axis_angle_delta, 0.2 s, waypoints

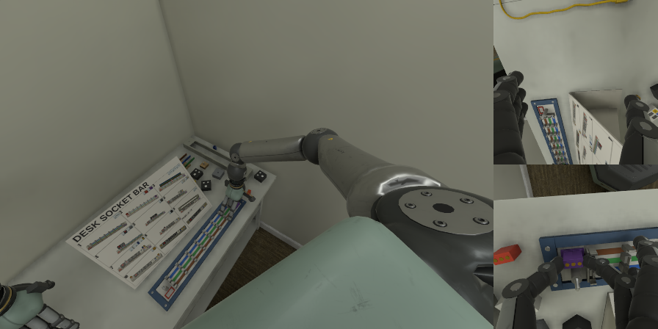R 526 -214 35, -2 8 -100, -46 88 8, 20, tips 0 -23 145, 23 79 145, 0 15 146, -23 79 145. L 402 383 209, -1 -1 -100, 96 26 -1, 126, tips 0 76 145, 23 -74 147, 0 -74 147, -23 -74 147. Base. Head -30 50. Camera 122 -37 840, 56 -32 -77, -50 -87 0

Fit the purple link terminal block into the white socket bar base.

right position: 0.0 0.0 0.3; rotation: -0.56 -0.77 0.30 0.1; gripper: 2.0; thumb: 0.0 0.0 0.0; index: 0.0 0.0 0.0; middle: 0.0 0.0 -0.1; ring: 0.0 0.0 0.0
left position: 0.0 0.0 0.1; index: 0.0 0.0 0.0; middle: 0.0 0.0 0.0; ring: 0.0 0.0 0.0
base: 0.0 0.0 0.0
